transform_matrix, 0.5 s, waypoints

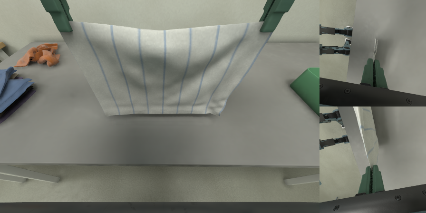R 476 -192 298, -10 0 -99, 99 0 -10, 3. L 476 169 298, -11 0 -99, 99 0 -11, 3. Base. Head 0 52. Camera 228 0 372, 62 0 -78, 0 -100 0
right matrix: 0.003 0.995 -0.101 0.476 1.000 -0.004 -0.001 -0.192 -0.001 -0.101 -0.995 0.298; gripper: 0.003
left matrix: 0.005 0.994 -0.108 0.476 1.000 -0.005 -0.002 0.169 -0.002 -0.108 -0.994 0.298; gripper: 0.003
base: 0.000 0.000 0.000
head: -0.001 0.900

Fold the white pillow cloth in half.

right matrix: 0.004 0.980 -0.198 0.442 1.000 -0.004 -0.001 -0.192 -0.002 -0.198 -0.980 0.296; gripper: 0.002
left matrix: 0.004 0.978 -0.208 0.443 1.000 -0.004 -0.002 0.169 -0.003 -0.208 -0.978 0.296; gripper: 0.004
